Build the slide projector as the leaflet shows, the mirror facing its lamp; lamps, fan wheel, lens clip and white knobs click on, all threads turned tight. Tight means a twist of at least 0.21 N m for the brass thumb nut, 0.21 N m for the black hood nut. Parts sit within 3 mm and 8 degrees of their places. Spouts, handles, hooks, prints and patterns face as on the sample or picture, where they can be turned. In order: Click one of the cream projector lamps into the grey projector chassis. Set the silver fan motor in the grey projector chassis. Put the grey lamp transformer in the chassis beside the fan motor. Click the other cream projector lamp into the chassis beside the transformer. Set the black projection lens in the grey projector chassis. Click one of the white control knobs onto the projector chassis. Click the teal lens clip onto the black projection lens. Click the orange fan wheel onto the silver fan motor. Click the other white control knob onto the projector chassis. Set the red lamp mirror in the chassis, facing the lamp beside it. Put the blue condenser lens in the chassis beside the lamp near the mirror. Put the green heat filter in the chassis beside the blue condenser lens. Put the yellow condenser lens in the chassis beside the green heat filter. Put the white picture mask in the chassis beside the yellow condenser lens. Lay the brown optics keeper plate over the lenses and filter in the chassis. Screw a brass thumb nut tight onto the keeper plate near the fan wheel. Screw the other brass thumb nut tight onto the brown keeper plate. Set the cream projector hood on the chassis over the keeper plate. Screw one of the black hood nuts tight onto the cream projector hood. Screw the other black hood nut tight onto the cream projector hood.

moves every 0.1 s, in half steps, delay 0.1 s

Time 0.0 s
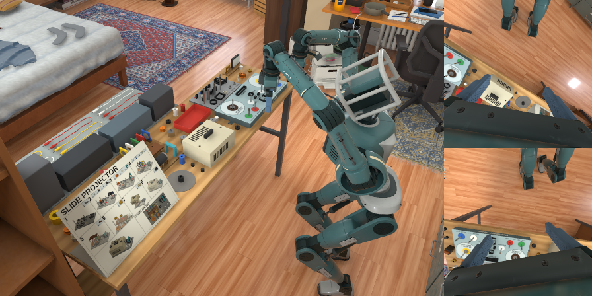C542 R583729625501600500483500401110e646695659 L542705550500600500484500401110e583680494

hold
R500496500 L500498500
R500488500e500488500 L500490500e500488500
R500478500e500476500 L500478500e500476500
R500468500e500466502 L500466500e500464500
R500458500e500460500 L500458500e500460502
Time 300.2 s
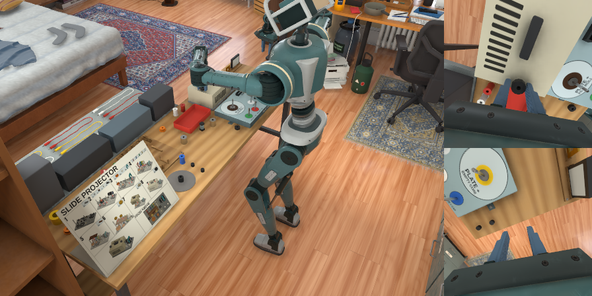C542 R563763763500600500425500566038e634702738 L470770675501600500593499463028e474705601

L498500501500494500500
hold
hold
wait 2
L498500501500544500500
L498500501500588500500
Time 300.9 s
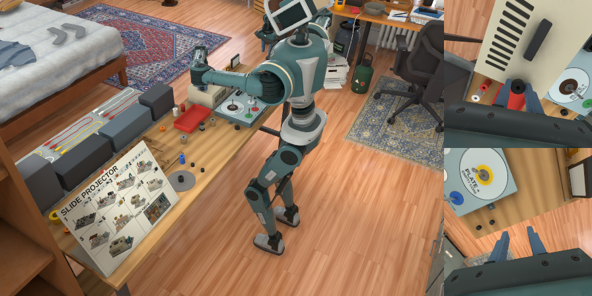C542 R563763763500600500425500566038e634701738 L470770675501600500596499471028e474704602

L500500502502606500500e500498502
L500500502502602500500
L500500500502578500500
L500500500500552500500
L500500500500540500500
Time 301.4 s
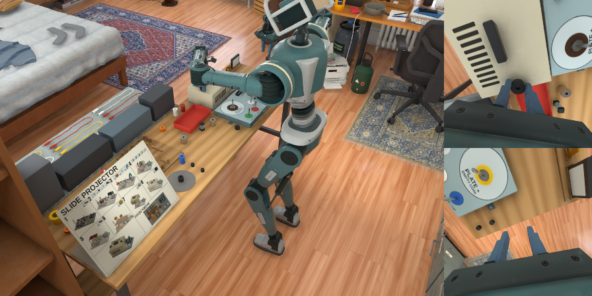C542 R563763763500600500425500566038e634702738 L470770675501600500545500411028e474705601

L500500500500536500500
L500500500500536500500
L500500500500540500500e500494500
L500500500500562500500
L500500500500588500500
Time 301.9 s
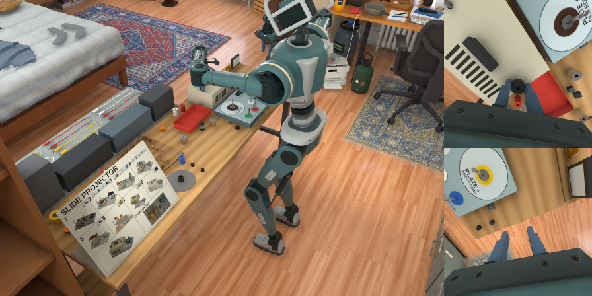C542 R563763763500600500425500566038e634702738 L470770676501600500505500400028e474704602

L500500500502604500500e499498498
L500500500502606500500
L500500500500606500500
L500500500500606500500e500500498
L500500500500606500500
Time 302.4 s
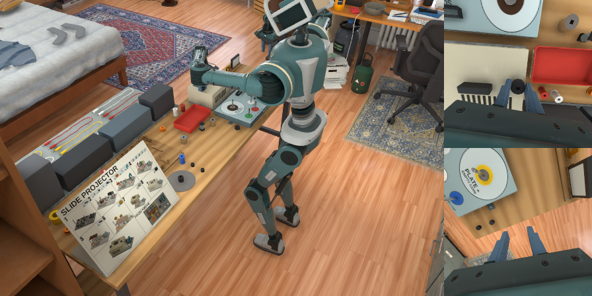C542 R563763763500600500425500566038e634702738 L470770676500600500422500437028e474704602

L499500498500606500500
L499500498500606500500e500498502
L499500498500604500500
L498500500500606500500
L498500500500606500500e500498500
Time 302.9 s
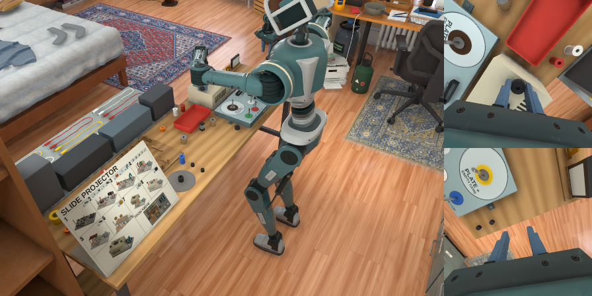C542 R563763763500600500425500566038e634701738 L470770676500600500404500529028e474705602

L498500500500606500500
L498500500500606500500
L498500500500606500500e500498498
L498500500500604500500
L498500500500606500500
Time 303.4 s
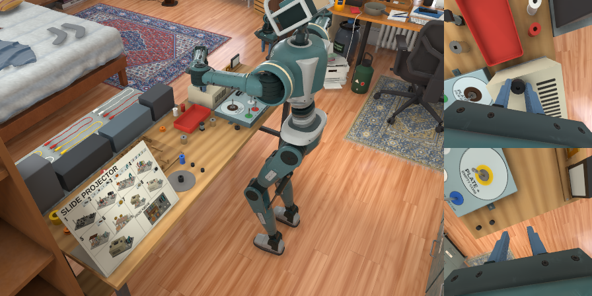C542 R563763763500600500425500566038e634701738 L470770676500600500471501596028e474704602

L498500500500608500500e500498500
L498500500500606500500
L498500500502600500500
L498500500502576500500
L498500500500550500500e500496500
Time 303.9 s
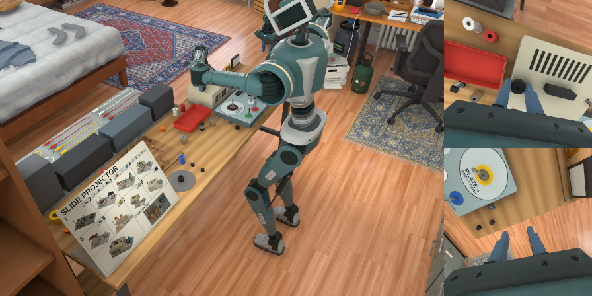C542 R563763763500600500425500566038e634701738 L470771675500600500560500580028e474705601

L498500500500538500500
L498500500500536500500
L498500500500536500500
L498500500500534500500
L498500500500530500500
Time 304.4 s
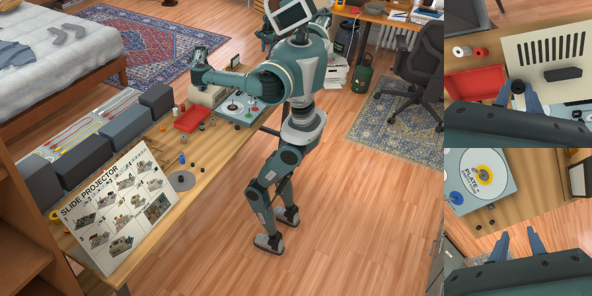C542 R563763763500600500425500566038e634701738 L470771675500600500585500553028e474705602

L498500500500518500508
L498500500500472500500e500494502
L500500500500424500500
L501500502500400500500
L502500500500394500500e500498502
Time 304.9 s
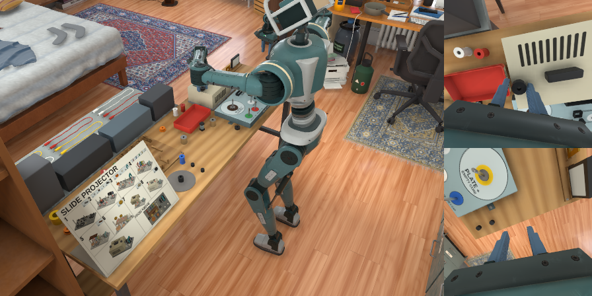C542 R563763763500600500425500566038e634701738 L470770675500600500569500572036e474705601

L500500500498392500500
L500500500498394500500
L502500500500394500500
L500500500500394500500e500496502
L500500500500394500500
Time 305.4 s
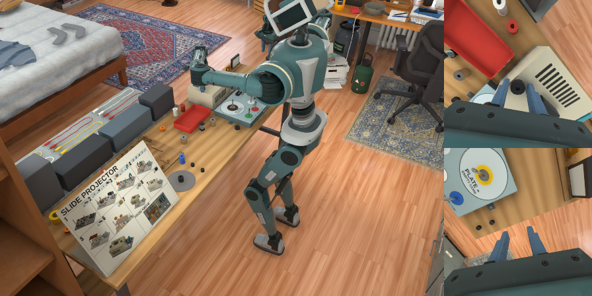C542 R563763763500600500425500566038e634702738 L470771675501600500479500598036e474704602

L500500500500394500500
L500500500498394500500
L500500500498396500500e501498502
L500500500500394500500
L500500500500394500500
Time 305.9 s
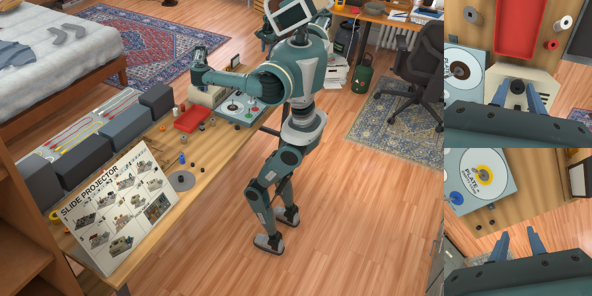C542 R563763763500600500425500566038e634701738 L470771676501600500407501537036e474704602

L500502500500394500500e500498502
L500500500498394500500
L500498500498394500500
L500500500500392500500
L500500500500394500500e500500500
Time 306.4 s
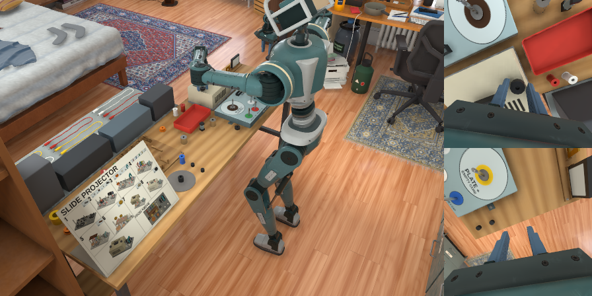C542 R563763763500600500425500566038e634702738 L470770676501600500418500443036e474705602

L500500500500394500500
L500500500500394500500e500496502
L500502500500394500500
L500498500500394500500
L500500500498394500500e501500502
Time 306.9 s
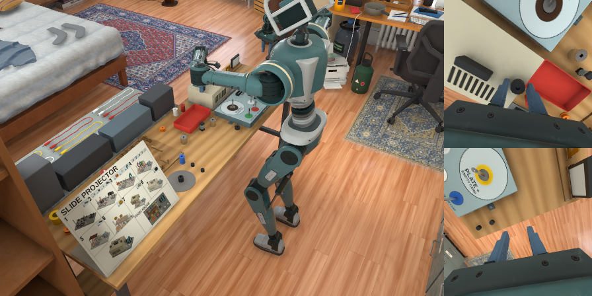C542 R563763763500600500425500566038e634702738 L470771676500600500501500400036e474705601

L500500500498394500500
L500500500500394500500
L500500500500394500500e499500496
L500500500500400500490
L500500500500426500500
